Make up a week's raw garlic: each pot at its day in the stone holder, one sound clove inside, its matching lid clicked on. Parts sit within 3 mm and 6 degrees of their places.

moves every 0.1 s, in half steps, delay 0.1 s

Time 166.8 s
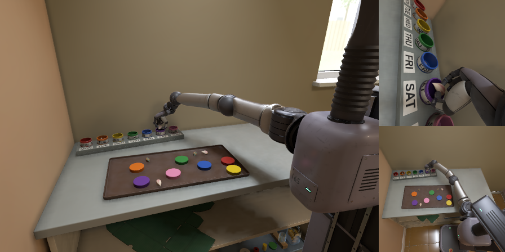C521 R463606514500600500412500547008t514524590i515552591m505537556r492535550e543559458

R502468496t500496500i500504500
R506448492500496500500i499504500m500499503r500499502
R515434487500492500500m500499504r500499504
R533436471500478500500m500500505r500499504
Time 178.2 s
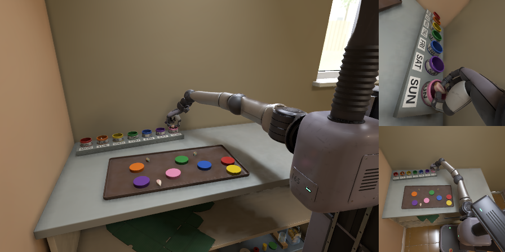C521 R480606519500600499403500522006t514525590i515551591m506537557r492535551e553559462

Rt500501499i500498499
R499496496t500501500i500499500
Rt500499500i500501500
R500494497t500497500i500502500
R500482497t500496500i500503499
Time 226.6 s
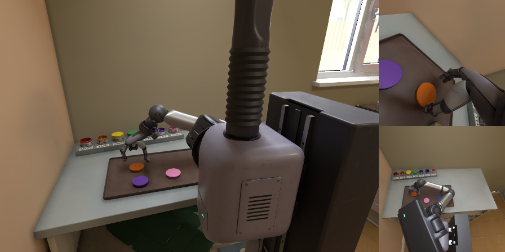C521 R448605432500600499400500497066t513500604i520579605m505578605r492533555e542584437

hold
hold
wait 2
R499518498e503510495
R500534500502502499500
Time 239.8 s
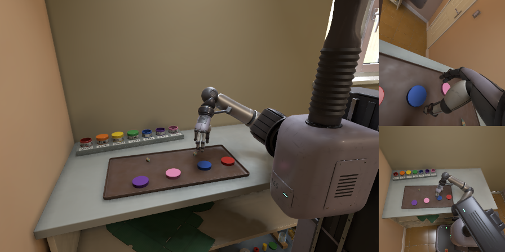C521 R516593435500600501460501408066t513499604i520578605m505578605r492534556e587583454

hold
hold
hold
R499512498
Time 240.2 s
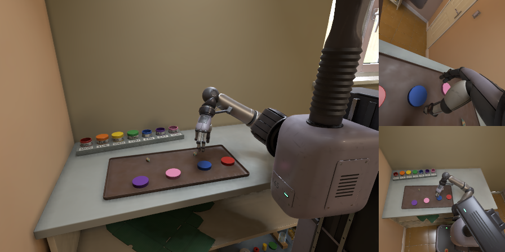C521 R516593435500600501460500408066t513499604i520578605m505578605r492534556e588583454

R500528497
R499550496
R499562496
R497562497499500498500
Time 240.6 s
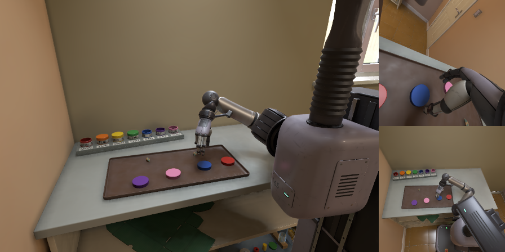C521 R516598435500600501460500408066t513499604i520578605m505578605r492534556e589584453

R497550497
R497530497
hold
R500504497
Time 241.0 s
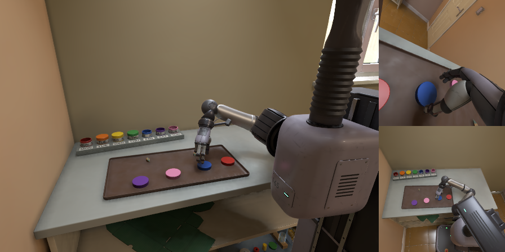C521 R516606435500600500460500408066t513499604i520578605m505578605r492534556e592585451

hold
hold
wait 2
R499516498
R499534498
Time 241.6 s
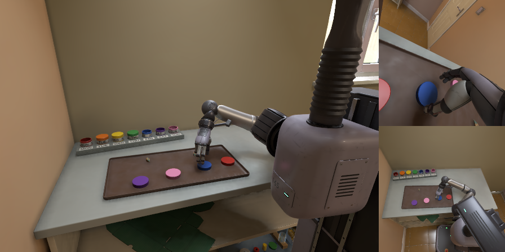C521 R516606435500600500460500408066t513499604i520578605m505578605r492534556e592585451

R499546498e510514490
R499544498501498502500
R500530497
hold
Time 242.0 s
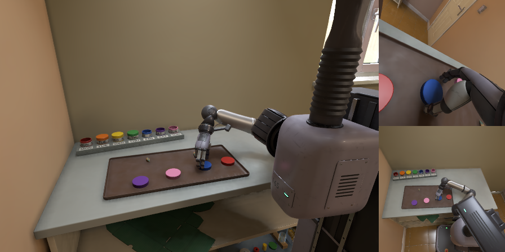C521 R516611435500600500460500408066t513499604i520578605m505578605r492534556e593587449

R500504497500500500500
hold
hold
Rt500505500i500496500m500495500
R499500498
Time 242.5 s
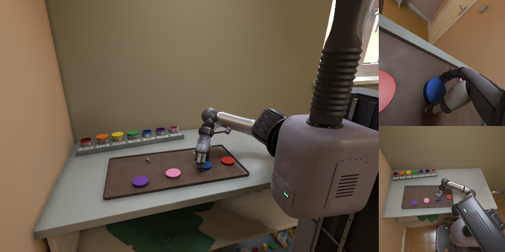C521 R516614435500600500461500408066t513500604i520578605m505578605r492534556e594587449

Rt500505500i500496500m500495500
Rt500505500i500496500m500495500
Rt500505500i500496500m500495500
Rt500505500i500496500m500495500
Rt500502500i500499500m500499500
Rt500507500i500498500m500498500r500500499
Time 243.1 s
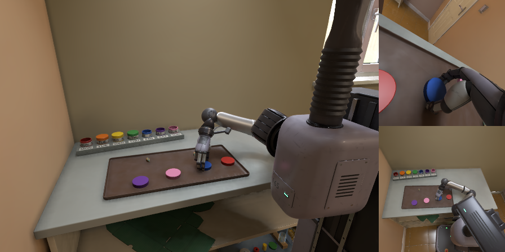C521 R516615435500600500461500408054t513505604i520572605m505571605r492534556e594587449

Rt500511500i500496500m500496499r500500497
R499498498t500513500i499495500m500495499
R499486498t501513499i499494500m500493499
R499470498r500500498
R497448497r500500498
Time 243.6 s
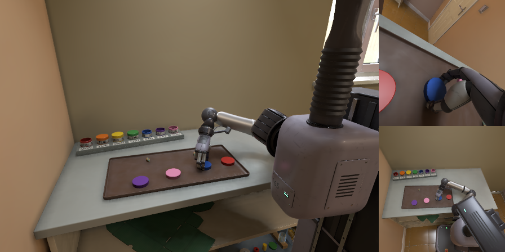C521 R516614435500600500461500408052t513507605i520572605m505571605r492534553e594587449

R494428502500504500500r500500498
R481412515500512500500e469482523
R466404531500522500500r500500498e456478528
R448422547500534500500e452476529
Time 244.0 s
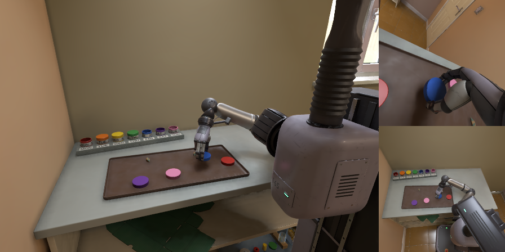C521 R515602437500600500458500409052t513507604i520572605m505571605r492534551e591585451

R436448560500542500500e455474527
R429474568500548500500t500512499r500501498e461480522
R426488571500550500500
R426496571500550500500
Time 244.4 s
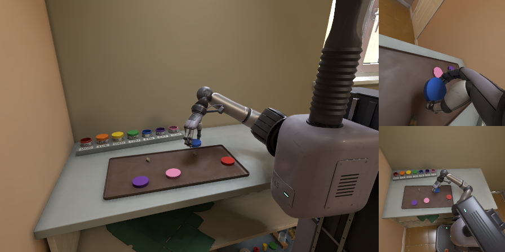C521 R506593445500600500441500420052t513507604i520572605m505571605r492534549e583581456

R426500571502550499500
R426500571503550500500r499501499
R426500571503550500500
R426500571501550502500
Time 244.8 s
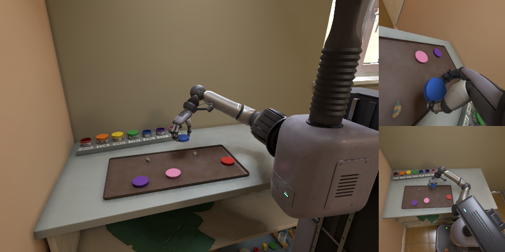C521 R494593457501600500420500440052t513507604i520572605m505571605r492535548e577577459

R426500571501550502500
R426500571501550502500
R426500571503550500500
R427500572503550500500
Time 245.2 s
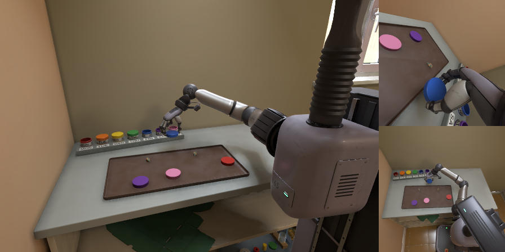C521 R480593471500600499405500468052t513507604i520572605m505571605r491536547e570573461

R427500572503550500500
R427500572501550502500
R426500571501550502500
R426500571501550502500
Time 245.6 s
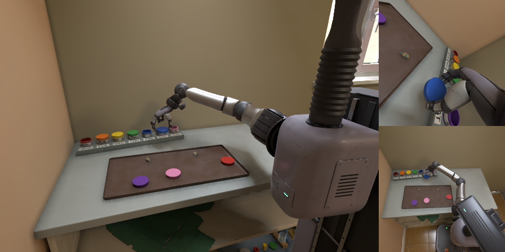C521 R468593483500600500400500496052t513507604i520572605m505571605r491536547e561567462

R426500571502550499500
R427500572502550499500
R429500571503548500500
R434500564503544500500
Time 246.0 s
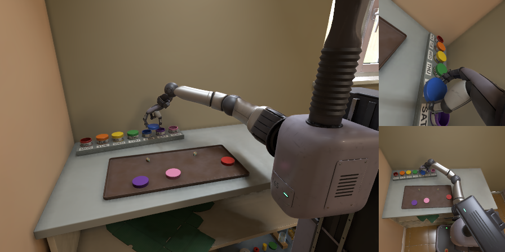C521 R456593495501600499403501524052t513507604i520572605m505571605r491536547e548560461

R442498555503538500500
R457498543503530500500
R472498528503522500500
R486498514
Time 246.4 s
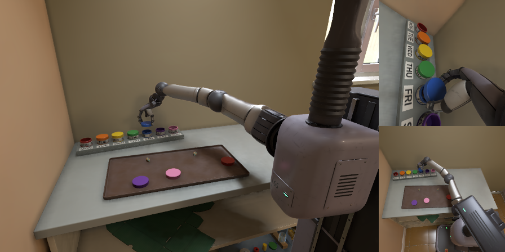C521 R446593504501600500410501544052t513507604i520572605m505571605r491536547e532554455

hold
hold
hold
hold
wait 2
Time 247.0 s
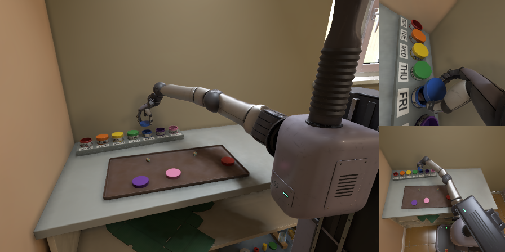C521 R445593505500600500412500547052t513507604i520572605m505571605r491536547e527553453

hold
hold
R503498497
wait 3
R505514496
R506530498
R507544499
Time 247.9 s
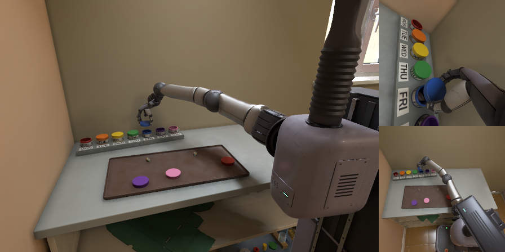C521 R445593505500600500412500547052t513507604i520572605m505571605r491536547e528553453

R506546501498500501500
R504538499
R503528497
R502518496
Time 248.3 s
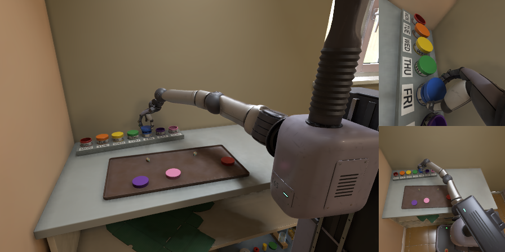C521 R446601506500600500412500547052t513507604i520572605m505571605r491536547e529555454

R502514496
hold
R502504499
hold
